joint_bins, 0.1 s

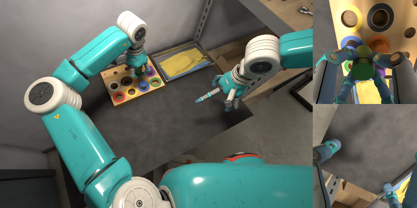R joints 137 26 -115 101 138 -54 55, 370 1 171, 1 0 -100, 95 30 1, 92, tips 0 -53 123, 96 0 108, 0 52 123, -96 0 109. L joints 69 62 -54 93 -92 98 116, 502 314 121, 0 -1 -100, 31 95 -1, 27, tips 0 18 123, 22 0 123, 0 -22 123, -18 0 123. Torso joints 398. Base. Camera 122 248 642, 41 -3 -91, 2 -100 4

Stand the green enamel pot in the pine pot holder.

128 128 128 128 128 128 128 187 128 128 128 128 128 128 128 128 128 128 128 128 130 122 127 128 127 129 133 24 128 128 128 128 128 128 128 128 128 128 128 128 128 128 128 128
